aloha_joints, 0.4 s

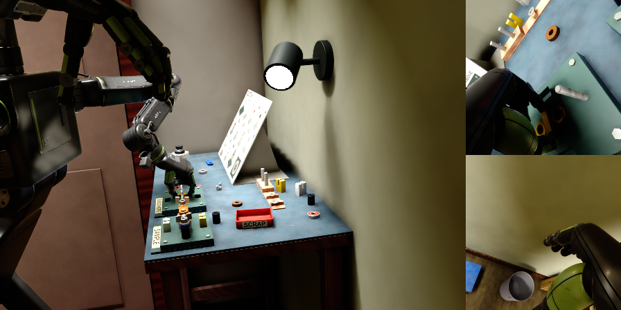R joints 130 75 -88 82 -90 95 -173, 442 -488 416, -1 0 -100, 100 0 -1, 96, tips 15 -12 123, 21 106 124, 4 106 125, -13 107 122, -28 104 102. L joints 89 41 -120 137 37 -98 112, 353 199 36, -6 25 -97, -97 -22 0, 15, tips 15 -27 124, 15 -69 125, 7 -45 65, -10 -42 57, -22 -41 52. Torso joints 444. Base. Camera 613 -960 459, -8 96 -26, 99 6 -8
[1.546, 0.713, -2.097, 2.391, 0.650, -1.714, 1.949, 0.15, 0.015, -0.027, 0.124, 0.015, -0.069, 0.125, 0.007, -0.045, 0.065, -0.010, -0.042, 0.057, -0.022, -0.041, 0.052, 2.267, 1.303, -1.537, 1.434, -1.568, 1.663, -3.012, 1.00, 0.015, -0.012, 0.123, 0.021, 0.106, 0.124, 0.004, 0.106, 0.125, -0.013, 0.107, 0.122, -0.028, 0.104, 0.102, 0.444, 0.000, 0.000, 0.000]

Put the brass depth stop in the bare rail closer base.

[1.546, 0.713, -2.097, 2.391, 0.651, -1.714, 1.949, 0.22, 0.015, -0.022, 0.124, 0.015, -0.073, 0.125, 0.007, -0.045, 0.065, -0.011, -0.043, 0.057, -0.021, -0.041, 0.052, 2.268, 1.303, -1.537, 1.434, -1.568, 1.663, -3.012, 1.00, 0.015, -0.012, 0.123, 0.021, 0.106, 0.124, 0.004, 0.106, 0.125, -0.013, 0.107, 0.122, -0.028, 0.104, 0.102, 0.444, 0.000, 0.000, 0.000]
